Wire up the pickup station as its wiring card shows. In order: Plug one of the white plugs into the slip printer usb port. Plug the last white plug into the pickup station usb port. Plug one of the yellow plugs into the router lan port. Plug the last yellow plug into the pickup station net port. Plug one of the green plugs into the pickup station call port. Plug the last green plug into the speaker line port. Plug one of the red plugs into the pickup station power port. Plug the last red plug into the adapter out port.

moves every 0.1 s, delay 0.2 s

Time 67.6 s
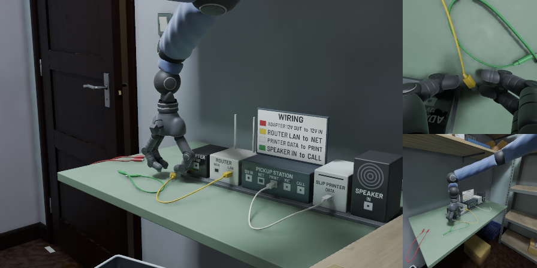C513 R477615621501600502415500552034t500471659i515528660m485527660e506485526

R499504500
hold
hold
R498500498500498500500t500505500i500496500m500496500
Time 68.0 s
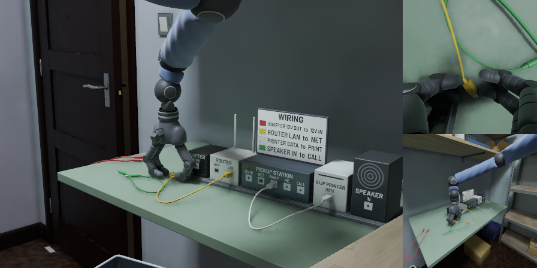C513 R477618622501600502415500552034t500471659i515528660m485527660e506487526

R497501496500496500500t500508500i500492500m500493500
R497500497500496499500t500502499i500498499m500499500
R498499499500496499500t500503498i500497499m500497499
R498498500500497500500t500506497i500496498m500495498
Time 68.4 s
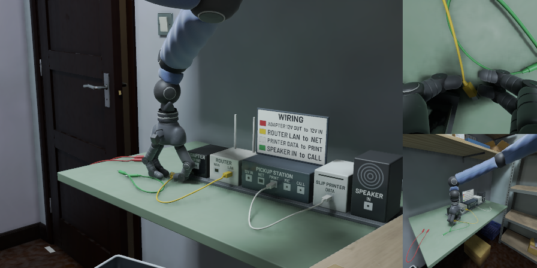C513 R477619620501600502412500548023t500477659i515523660m485523660e506487525

R499498500i500495498
Rt500500501i500498501m500498501
Rt500501503i500497502m500497502
Rt500501502m500497501
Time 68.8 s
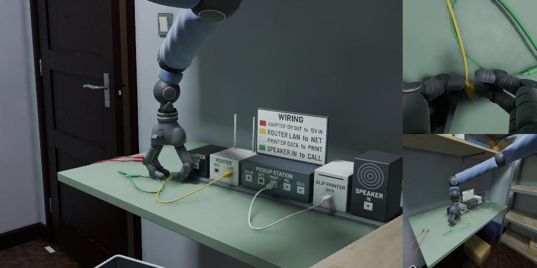C513 R477619620501600502411500546015t500481656i515519658m485519658e506487525

Rt500503501i500496501m500495501
Rt500504500i500495500m500495500
Rt500499500i500495500m500495500
Ri500495500m500500499
